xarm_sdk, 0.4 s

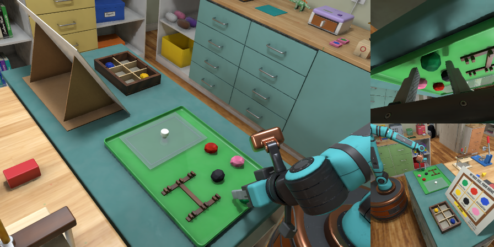R 611 3 33, 17 -57 -80, 96 29 0, 47. Base. Camera 910 406 600, -22 -74 -63, -98 18 12
arm.set_servo_cartesian([611.3, 2.7, 32.5, -179.9, 36.7, 106.8])
arm.set_gripper_position(364)
base.move(0.0, 0.0, 0.0)

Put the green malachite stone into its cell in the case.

arm.set_servo_cartesian([611.1, 3.1, 41.2, -179.9, 36.6, 106.8])
arm.set_gripper_position(176)
